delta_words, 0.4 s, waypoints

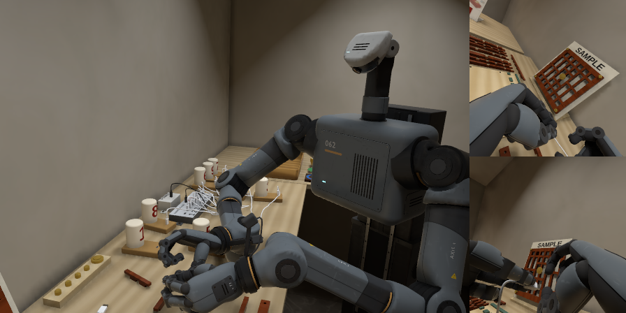R -121 415 628, -45 47 -76, -72 -69 0, 9, tips 17 28 108, 26 64 109, 6 44 75, -13 40 67. L -110 411 589, -75 34 57, 56 -14 82, 0, tips 18 -40 123, 24 -50 124, 6 -54 125, -14 -43 56. Base. Camera 607, 1 26 97, 100 -3 0

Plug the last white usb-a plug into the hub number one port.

R left 78 down 49 away 57 tipaway 15 cw 14 tipright 19 open 6t500496500i500504500m500500499r500500500 L right 28 up 24 near 21 tipnear 12 cw 5 tipleft 8 open 1t502479491i499511495m500512494r500500500 B500500500
